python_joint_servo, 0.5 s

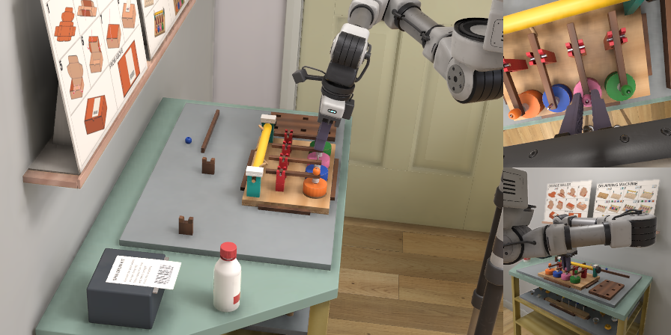R joints 51 98 -81 144 -88 88 -96, 540 114 90, 18 4 -98, 18 -98 0, 14. Torso joints 614. Base. Camera 226 1707 953, 24 -83 -50, -95 -31 4
arm.servo_j([0.893, 1.708, -1.410, 2.522, -1.542, 1.528, -1.678])
arm.gripper.move(0.014)
torso.move(0.614)
base.move(0.000, 0.000, 0.000)

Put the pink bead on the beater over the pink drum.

arm.servo_j([0.892, 1.706, -1.414, 2.523, -1.546, 1.527, -1.677])
arm.gripper.move(0.029)
